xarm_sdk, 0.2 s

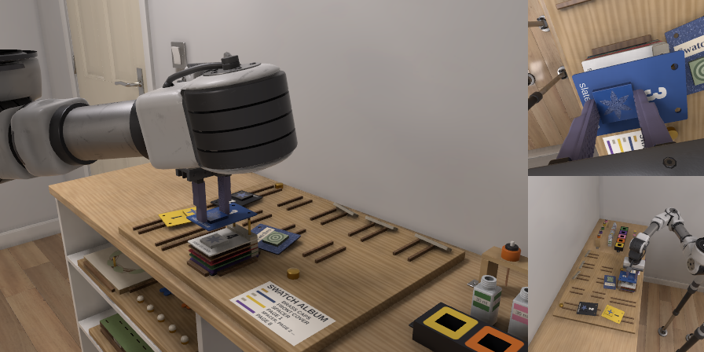R 555 -7 120, 0 0 -100, 100 -1 0, 37. Base. Camera 127 -674 448, 60 73 -32, 77 -64 -2
arm.set_servo_cartesian([554.6, -6.6, 119.9, -179.8, 0.0, 89.5])
arm.set_gripper_position(284)
base.move(0.0, 0.0, 0.0)

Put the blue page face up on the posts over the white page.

arm.set_servo_cartesian([554.6, -6.6, 116.9, -179.8, 0.0, 90.0])
arm.set_gripper_position(11)
base.move(0.0, -0.2, 0.0)
